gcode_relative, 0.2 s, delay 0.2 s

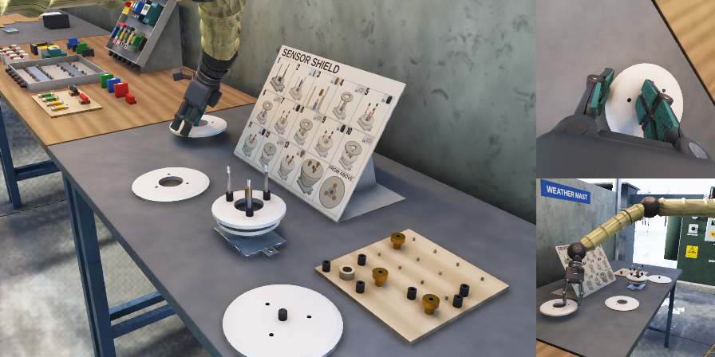R 948 55 62, -1 51 -86, 97 20 11, 47. Camera -137 -812 555, 78 44 -43, 49 -87 0

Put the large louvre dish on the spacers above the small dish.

G91 G1 X-19.6 Y-26.7 Z33.5 A-0.3 B0.2 C1.5 S37.6
